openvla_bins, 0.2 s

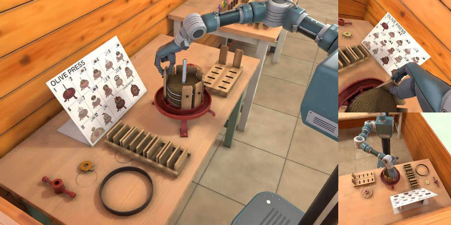R -14 -169 1124, -1 76 65, -98 -13 15, 6, tips 15 37 125, 24 58 126, 6 58 125, -10 42 56, -22 42 51. Base. Camera 838, 1 -75 -67

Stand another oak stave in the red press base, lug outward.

128 132 131 128 128 128 0 128 128 128 128 128 128 128 128 128 128 128 128 128 128 128 128 128 128
